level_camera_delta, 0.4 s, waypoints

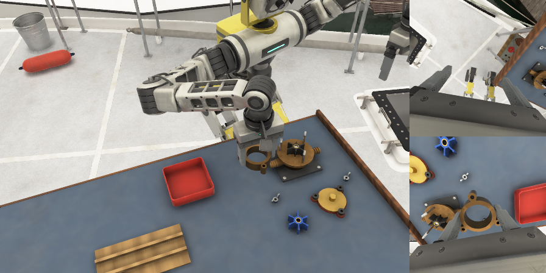R 80 689 583, 1 100 0, -95 1 -30, 70. L 488 601 804, 0 100 0, -83 0 -56, 110. Base. Camera 1642, -6 72 69, 100 8 0

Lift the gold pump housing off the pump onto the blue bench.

R480575490500500501490 L501500500 B500500500
